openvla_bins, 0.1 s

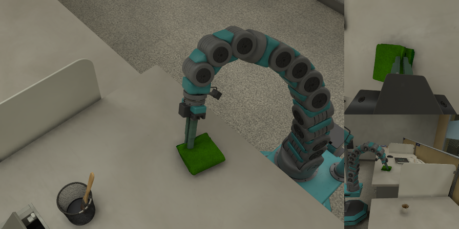R 52 88 1134, -9 91 41, -45 -41 79, 8. Camera 1851, 1 -59 -81

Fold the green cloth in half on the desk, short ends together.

128 127 127 125 130 127 19
